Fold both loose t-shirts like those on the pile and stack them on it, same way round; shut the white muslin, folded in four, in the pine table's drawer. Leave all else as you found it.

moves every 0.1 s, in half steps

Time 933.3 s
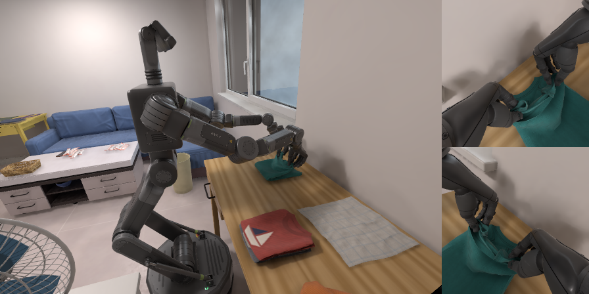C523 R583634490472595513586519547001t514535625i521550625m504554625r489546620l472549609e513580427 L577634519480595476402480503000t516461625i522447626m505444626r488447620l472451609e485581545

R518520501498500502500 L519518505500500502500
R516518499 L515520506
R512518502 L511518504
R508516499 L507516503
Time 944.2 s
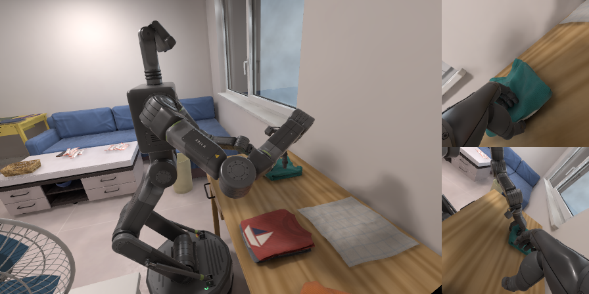C523 R552601437500600500482500598073t515503624i521590625m504591625r487591622l473591608e503575368 L550647498514599503404514477038t515479624i521426625m504426626r488426622l472425609e457609540

L502498502t500496500i500505500r500505500l500505500
L504500501t500496500i500505500m500506500r500505500l501505500
L505500503t500496500i500505500m500506500r500505500l501505500
L503498504t500496500i500505500m500506500r500505500l500505500
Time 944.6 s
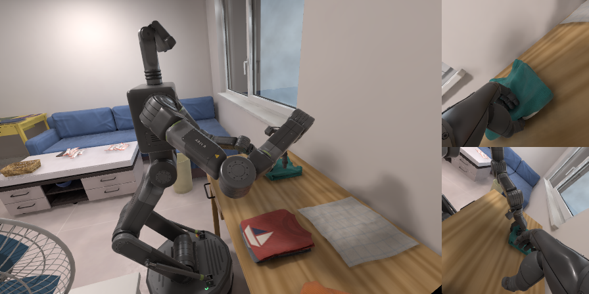C523 R552601437500600500482500598073t515503624i521590625m504591625r487591622l473591608e503575368 L552647498514599503404514477029t515476624i521432625m504432626r488431622l473431609e457608539

L503498504t500495500i500505500m500506500r500505500l500505500
L503500504t500495500i500506500m500507499r500505500l500505500
L503500504t500495500i500506500m500507499r500505500l500505500
L502500502t500495500i500506500m500507500r500505500l500505500
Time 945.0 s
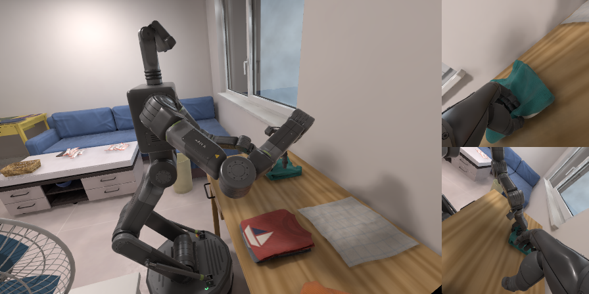C523 R552601437500600500482500598073t515503624i521590625m504591625r487591622l473591608e503575368 L553647499514599503404514477019t515471625i521437626m504438626r488437622l472437609e458608539

L502500502t500494500i500507500m500506500r500506500l500505500
L503502504t499494499i500507499m500506499r500506500l500505500
L503502504t499493499i500508499m500507499r500506500l500505500
Lt499493499i500508499m500507499r500506500l500505500
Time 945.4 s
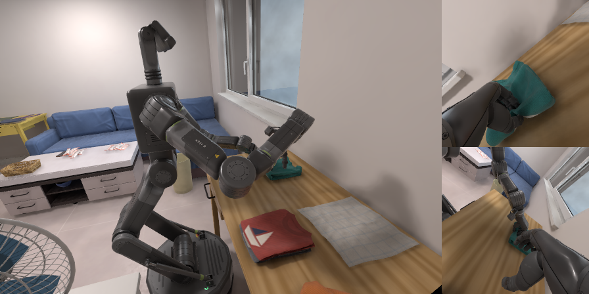C523 R552601437500600500482500598073t515503624i521590625m504591625r487591622l473591608e503575368 L554647499514599503404514477010t515468625i521443626m504443626r487443622l472443609e459608539

L500502502t500496499m500507499r500506499l500505500
Lt500498500i500508499m501503499r500507499l501505500
L496504503t500495499i500506499m501503499r500506499l501505500
Lt501483495i499509497m501505497
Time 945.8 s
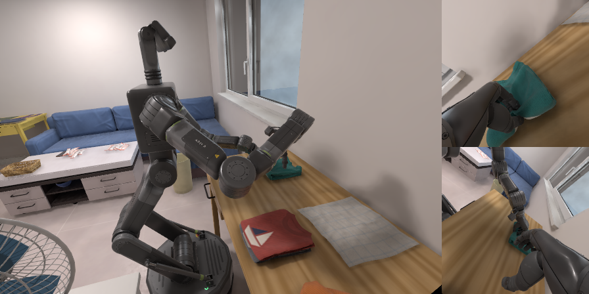C523 R552601437500600500482500598073t515503624i521590625m504591625r487591622l473591608e503575368 L554647499514599503404514477008t515469626i521447626m504446626r487450622l472449609e459607539

Lt502471489i498514494m500509496
Lt504463484i498518492m501511495
Li499517492
Li499518492
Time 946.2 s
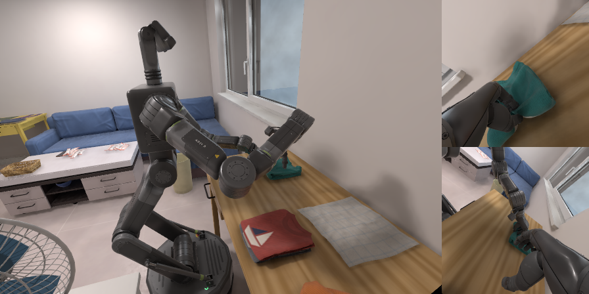C523 R552601437500600500482500598073t515503624i521590625m504591625r487591622l473591608e503575368 L554647499514599503404514477002t515465625i520448626m505448626r487452622l473451609e459608539

Li499520491m500510495
R498498502
hold
L498498502500500502500m500511495e505496505
L498488502499500504500e509492507
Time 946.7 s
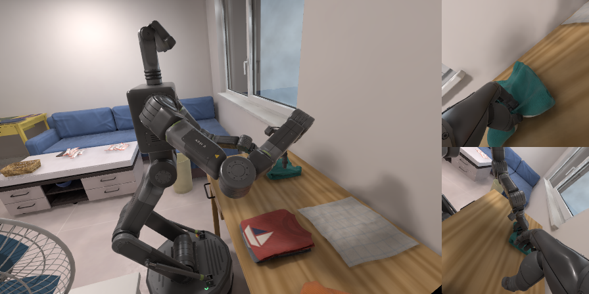C523 R552601437500600500482500598073t515503624i521590625m504591625r487591622l473591608e503575368 L554647499514599503404514477002t515464625i520447626m504448626r487452622l473451609e460607539

L501478504499500504500
L505466503499500504500t504466485i499521491
L505458503499500506500
L504454501497500507500t504467484
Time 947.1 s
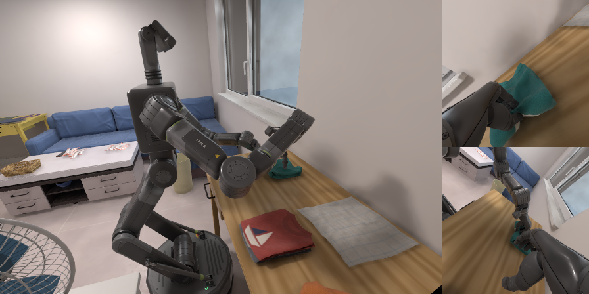C523 R552601437500600500482500598073t515503624i521590625m504591625r487591622l473591608e503575368 L555641499510599503403510477001t515463625i520446627m503448626r487452621l473451609e462605540

L507452503497500507500t504467484i499522490
L509452503497500507500
L509450503499500506500
L509450503499500506500
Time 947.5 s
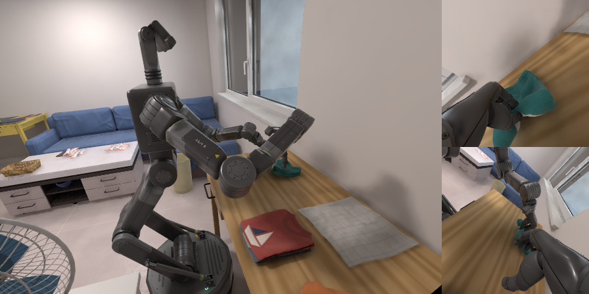C523 R552601437500600500482500598073t515503624i521590625m504591625r487591622l473591608e503575368 L556632500505600501403505477001t515463625i520446627m503448626r487453621l473451609e467602540

L509452505499500506500
L509458505499500506500
L509462505499500504500
L509466503499500504500
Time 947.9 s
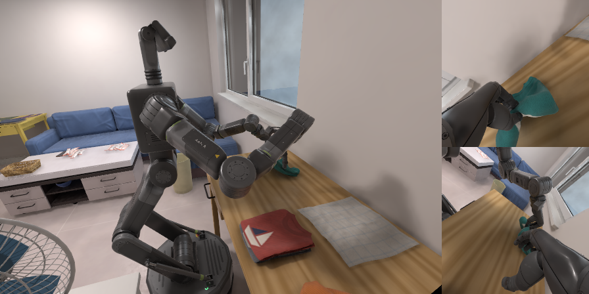C523 R552601437500600500482500598073t515503624i521590625m504591625r487591622l473591608e503575368 L559623500501600500403501477001t515463625i520446627m503448626r487453621l473451609e472599539

L504476501
L500486502
hold
hold
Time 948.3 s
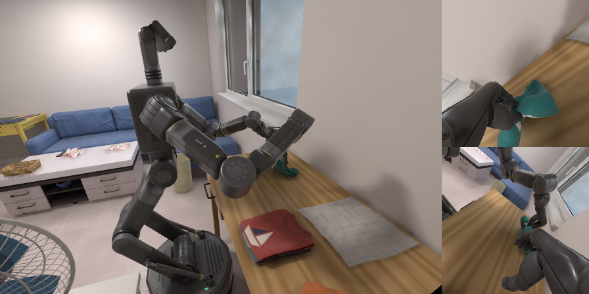C523 R552601437500600500482500598073t515503624i521590625m504591625r487591622l473591608e503575368 L559620500500600500403500477001t515463625i520446627m503448626r487453621l473451609e474597538

hold
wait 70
L504486501e511490504
L509474503
L513462506
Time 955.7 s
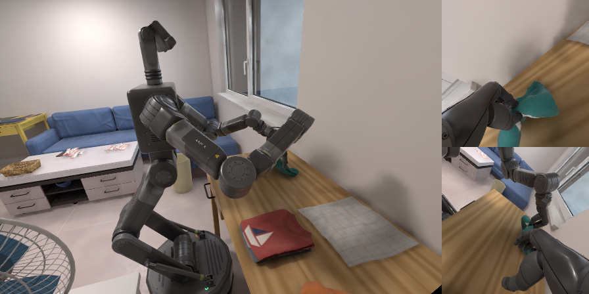C523 R552601437500600500482500598073t515503624i521590625m504591625r487591622l473591608e503575368 L560618501500600500403500477001t515463625i520446627m503448626r487453621l473451609e475596539

L513456506
L513450504
L511448504
L509446505
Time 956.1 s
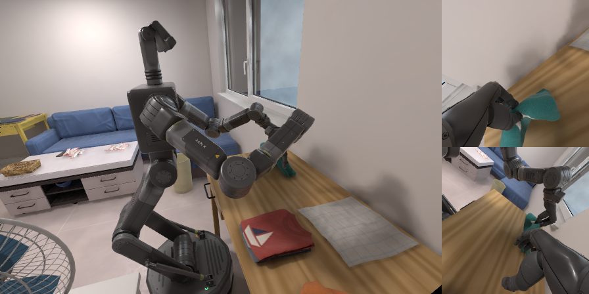C523 R552601437500600500482500598073t515503624i521590625m504591625r487591622l473591608e503575368 L563609501500600500403500477001t515463625i520446627m503448626r487453621l473451609e480591538

L505444503e526466510
L500442502e526458520
L498444502500502500500e525456526
L498448502e522456525
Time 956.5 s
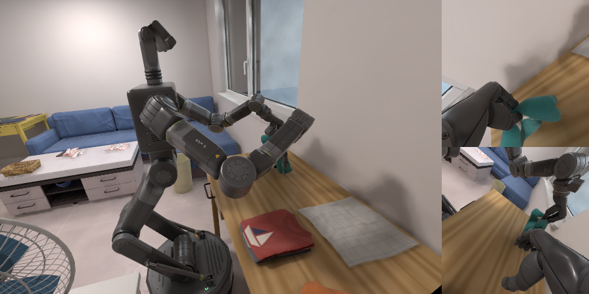C523 R552601437500600500482500598073t515503624i521590625m504591625r487591622l473591608e503575368 L564598502500600500403500478001t515463625i520446627m503448626r487453621l473451609e485584542

L498452502500504500500e520456525
L498458502e516458526
L496466501500504500500e514462522
L496480503e508476515
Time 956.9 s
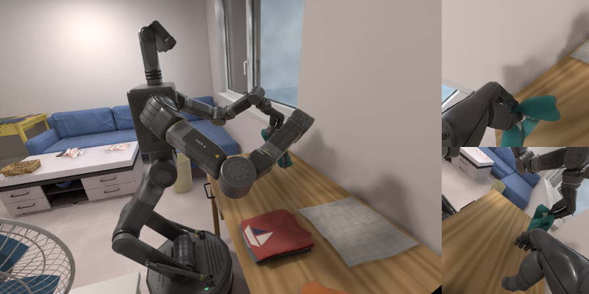C523 R552601437500600500482500598073t515503624i521590625m504591625r487591622l473591608e503575368 L564590502500600500402500480001t515463625i520446627m503448626r487453621l473451609e488575547

L498490502
L498498500498500500500
hold
hold
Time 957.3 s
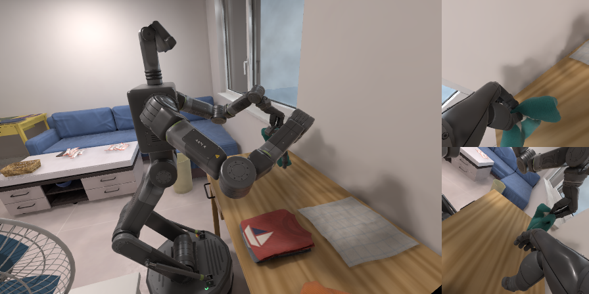C523 R552601437500600500482500598073t515503624i521590625m504591625r487591622l473591608e503575368 L564589502500600500402500480001t515463625i520446627m503448626r487453621l473451609e489574547

hold
hold
hold
hold
